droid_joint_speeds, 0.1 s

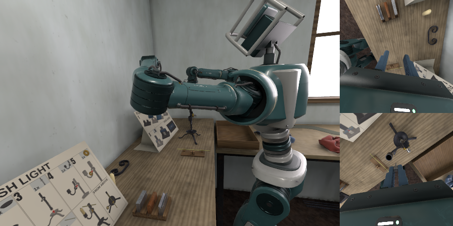R joints 98 31 -85 93 -83 99 -118, 473 -115 278, 0 -1 -100, 3 -100 1, 11. L joints 122 73 -101 116 -72 104 -45, 363 327 322, -1 0 -100, 100 0 -1, 40. Torso joints 473. Base. Camera -128 755 498, 66 -70 -25, -74 -67 -7

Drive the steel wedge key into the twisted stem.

[0.02, 0.31, -0.08, 0.08, -0.01, -0.06, -0.99, 1.00, -0.01, 0.01, -0.01, 0.02, -0.01, -0.02, 0.00, 0.63, 0.008, 0.000, 0.000, 0.00]
